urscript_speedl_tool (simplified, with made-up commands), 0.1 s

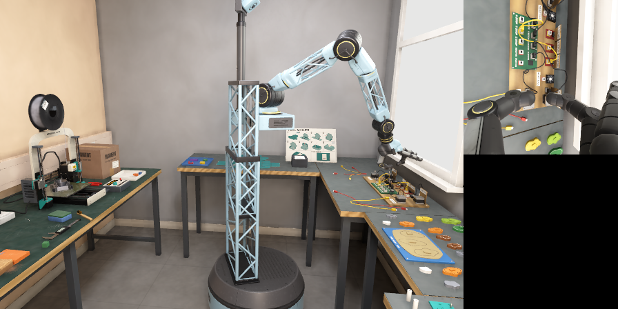R 904 442 1706, 43 87 24, 90 -41 -14, 18, tips 0 -22 158, 30 125 157, 0 20 160, -30 125 157. Base. Camera 635, 0 21 98, 100 0 0

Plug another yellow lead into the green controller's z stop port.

speedl(in_tool([-0.068, -0.080, 0.004, 0.35, -0.25, 1.29]), a=5)
rq_move(224)
set_thumb([0.000, 0.000, 0.000])
set_index([0.000, 0.000, 0.000])
set_middle([0.000, 0.000, 0.000])
set_ring([0.000, 0.000, 0.000])
set_base([0.000, 0.000, 0.00])
